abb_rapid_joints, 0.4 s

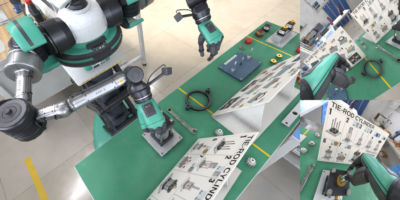R joints 92 31 -85 110 49 -92 100, 515 -26 151, 4 12 -99, 94 -34 -1, 1, tips 15 36 124, 16 59 126, 6 45 63, -10 42 56, -22 42 51. L joints 90 98 -72 134 77 -65 35, 422 319 212, 1 0 -100, -100 9 -1, 11, tips 15 -28 124, 15 -65 125, 6 -43 74, -10 -40 66, -22 -39 59. Torso joints 234. Base. Camera 756 -223 733, -50 34 -80, 65 76 -8
T_ROB_R: MoveAbsJ [92.1,30.8,-85.5,110.3,48.7,-92.0,99.6], vmax, fine, tool0;
T_ROB_R: g_MoveTo 1.1;
T_ROB_R: Set_thumb [15.3,35.7,124.3];
T_ROB_R: Set_index [15.7,58.6,125.7];
T_ROB_R: Set_middle [6.5,45.1,62.6];
T_ROB_R: Set_ring [-10.2,42.4,55.9];
T_ROB_R: Set_little [-22.0,41.5,50.6];
T_ROB_L: MoveAbsJ [90.5,97.7,-72.0,133.9,77.4,-65.4,35.2], vmax, fine, tool0;
T_ROB_L: g_MoveTo 10.7;
T_ROB_L: Set_thumb [15.3,-28.4,124.0];
T_ROB_L: Set_index [15.3,-65.1,124.9];
T_ROB_L: Set_middle [6.4,-43.0,73.9];
T_ROB_L: Set_ring [-9.9,-40.1,65.6];
T_ROB_L: Set_little [-21.7,-39.3,59.4];
Set_torso [234.2];
Set_base [0.0,0.0,0.0];

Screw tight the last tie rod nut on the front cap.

T_ROB_R: MoveAbsJ [91.4,40.6,-84.1,111.4,58.6,-69.0,64.4], vmax, fine, tool0;
T_ROB_R: g_MoveTo 4.8;
T_ROB_R: Set_thumb [15.4,33.4,124.5];
T_ROB_R: Set_index [15.6,61.5,125.3];
T_ROB_R: Set_middle [6.4,45.1,62.6];
T_ROB_R: Set_ring [-9.9,41.1,56.1];
T_ROB_R: Set_little [-21.6,41.5,50.6];
T_ROB_L: Set_thumb [15.1,-28.2,124.0];
T_ROB_L: Set_index [15.2,-64.7,124.8];
T_ROB_L: Set_middle [6.4,-43.2,73.3];
T_ROB_L: Set_ring [-10.0,-40.0,65.7];
T_ROB_L: Set_little [-21.5,-39.3,59.4];
